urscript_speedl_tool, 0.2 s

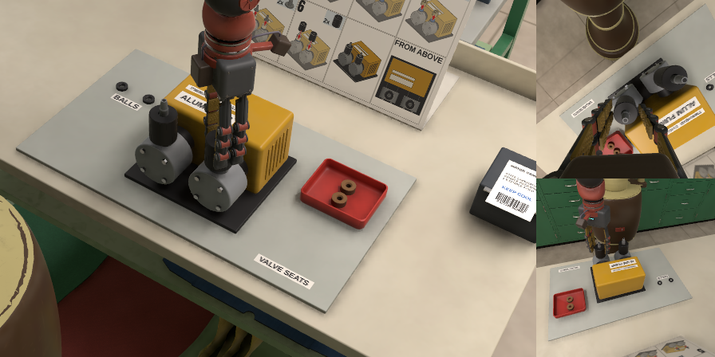R 9 921 965, 0 100 -1, -43 1 90, 52. Camera 1880, 6 72 69, 100 -9 0

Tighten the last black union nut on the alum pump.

speedl(in_tool([0.005, 0.001, -0.002, 0.00, 0.01, -0.02]), a=5)
rq_move(191)
